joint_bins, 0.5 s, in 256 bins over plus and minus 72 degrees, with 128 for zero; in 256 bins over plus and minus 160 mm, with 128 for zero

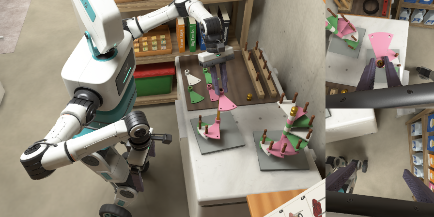R joints -7 111 29 114 -61 100 -147, 338 -380 254, 0 0 -100, 0 -100 0, 128. L joints 111 25 -85 85 -76 79 8, 535 16 287, 25 -36 -90, -81 -58 0, 23. Torso joints 359. Base. Camera 603 -910 1248, -21 62 -76, 96 26 -6

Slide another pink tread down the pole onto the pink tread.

128 128 128 128 128 128 128 255 117 133 122 140 117 116 132 29 128 128 128 128
